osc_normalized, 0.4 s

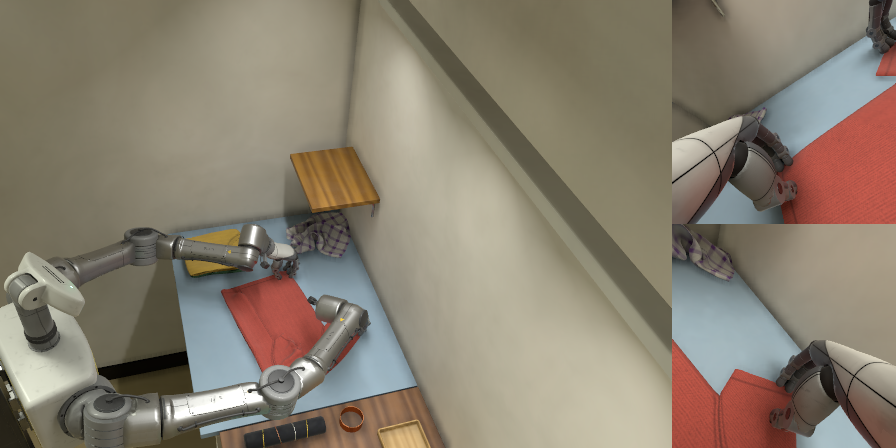R 854 -171 819, 0 0 -100, 100 7 0, 32, tips 15 27 135, 25 74 136, 7 75 135, -12 75 132. L 825 139 817, 0 0 -100, -99 17 0, 20, tips 16 -32 134, 25 -68 135, 7 -69 135, -11 -63 131. Base. Camera -38 -1057 2435, 49 55 -68, 79 -61 7

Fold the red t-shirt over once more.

[0.003, 0.004, -0.023, 0.000, 0.000, 0.000, 0.38, 0.000, 0.000, 0.000, -0.001, 0.006, -0.002, 0.000, -0.007, -0.001, 0.000, 0.000, 0.000, 0.000, 0.000, 0.000, 0.000, 0.000, 0.000, 0.60, 0.001, 0.006, 0.002, 0.000, 0.000, 0.000, 0.000, 0.000, 0.000, 0.000, 0.000, 0.000, 0.000, 0.000, 0.000]
